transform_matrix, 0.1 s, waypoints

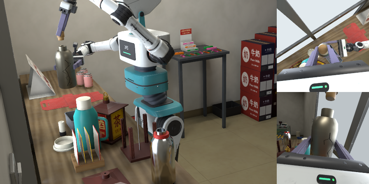R 502 -27 364, 54 84 0, 84 -54 0, 94. L 503 -30 546, 35 -22 -91, -52 -86 0, 37. Base. Camera 946 1778 783, -41 -86 -31, -89 45 -7
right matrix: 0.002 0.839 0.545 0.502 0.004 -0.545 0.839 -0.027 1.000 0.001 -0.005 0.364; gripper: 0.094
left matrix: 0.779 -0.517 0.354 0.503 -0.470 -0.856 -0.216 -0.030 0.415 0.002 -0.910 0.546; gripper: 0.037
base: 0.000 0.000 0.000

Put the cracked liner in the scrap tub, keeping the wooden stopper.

right matrix: 0.010 0.837 0.547 0.503 0.003 -0.547 0.837 -0.027 1.000 -0.007 -0.008 0.356; gripper: 0.084
left matrix: 0.779 -0.517 0.353 0.502 -0.471 -0.856 -0.214 -0.030 0.413 0.000 -0.911 0.562; gripper: 0.000
